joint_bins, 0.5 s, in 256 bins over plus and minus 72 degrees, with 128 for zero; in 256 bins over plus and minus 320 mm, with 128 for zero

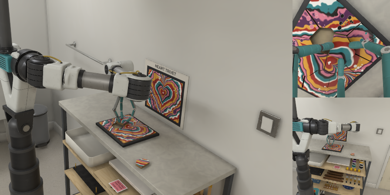R joints 85 55 -94 126 82 -85 71, 480 -199 40, -1 1 -100, 100 0 -1, 37, tips 0 -25 199, 22 13 199, -22 12 199. Torso joints 389. Base. Camera -524 -1295 792, 68 63 -38, 70 -71 6

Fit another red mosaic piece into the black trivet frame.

127 128 128 127 127 129 128 33 128 128 128 128 128 128 128 128 128 128 128 128 128
